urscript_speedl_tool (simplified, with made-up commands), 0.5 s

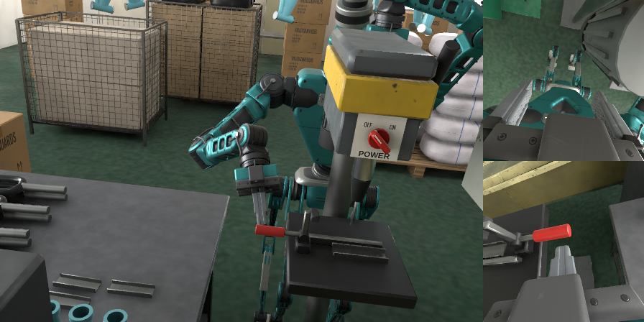R 82 495 788, 14 62 -77, -98 20 -1, 0. L 370 230 1100, 0 100 0, -100 0 9, 94. Camera 525, 3 41 91, 100 -8 0

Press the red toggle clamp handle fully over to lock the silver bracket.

right: speedl(in_tool([0.000, 0.003, 0.120, 0.00, 0.01, 0.00]), a=5)
right: rq_move(254)
left: speedl(in_tool([0.000, 0.000, 0.000, 0.00, 0.00, 0.00]), a=5)
left: rq_move(0)
